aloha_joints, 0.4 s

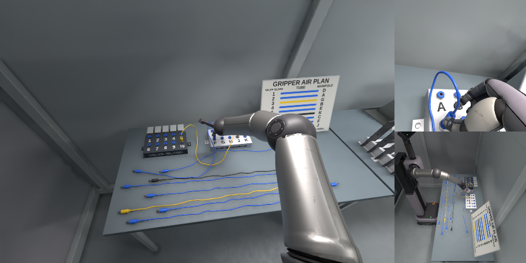R joints 107 17 26 70 75 28 -57, 679 -160 91, 22 26 -94, 76 -65 0, 8, tips 13 24 104, 13 55 106, 5 36 59, -9 34 53. Torso joints 823. Base. Camera 132 -9 678, 69 -7 -72, -11 -99 0
[1.871, 0.291, 0.458, 1.214, 1.312, 0.489, -1.001, 0.11, 0.013, 0.024, 0.104, 0.013, 0.055, 0.106, 0.005, 0.036, 0.059, -0.009, 0.034, 0.053, 0.823, 0.000, 0.000, 0.000]

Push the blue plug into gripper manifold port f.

[1.872, 0.287, 0.457, 1.209, 1.332, 0.495, -1.019, 0.07, 0.012, 0.027, 0.104, 0.013, 0.050, 0.106, 0.005, 0.036, 0.063, -0.009, 0.034, 0.055, 0.823, 0.000, 0.000, 0.000]
